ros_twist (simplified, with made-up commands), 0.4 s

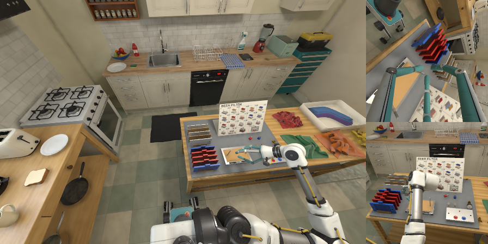R 375 -429 204, 34 62 -71, 84 14 52, 25, tips 0 -19 199, 16 10 200, -17 10 200. Base. Camera 87 -21 995, 60 -6 -79, -11 -99 -1

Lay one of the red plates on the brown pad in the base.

twist: {linear: {x: 0.017, y: 0.196, z: -0.053}, angular: {x: 0.13, y: 0.69, z: -0.15}}
gripper: {position: 0.025}
thumb: {thumb_x: 0.000, thumb_y: 0.000, thumb_z: 0.000}
index: {index_x: 0.000, index_y: 0.000, index_z: 0.000}
middle: {middle_x: 0.000, middle_y: 0.000, middle_z: 0.000}
cmd_vel: {linear: {x: 0.000, y: 0.000}, angular: {z: 0.000}}
